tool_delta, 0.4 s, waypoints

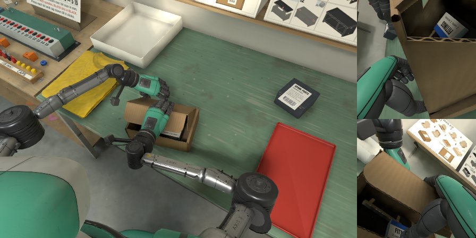R -111 710 483, 18 82 55, 25 -57 78, 96, tips 14 -8 123, 21 105 124, 4 105 125, -13 105 121, -28 105 102. L -135 767 624, 12 94 33, -97 4 23, 51, tips 18 -13 124, 23 -78 125, 4 -80 125, -12 -80 121, -27 -82 109. Base. Camera 838, -5 83 56, 100 6 0

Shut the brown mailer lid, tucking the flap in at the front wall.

R500513515473501503498t501504501i500500500m500498500r500501500l500502500 L504500505500500501502t500501500i502498500r500500500l500501500 B500500500
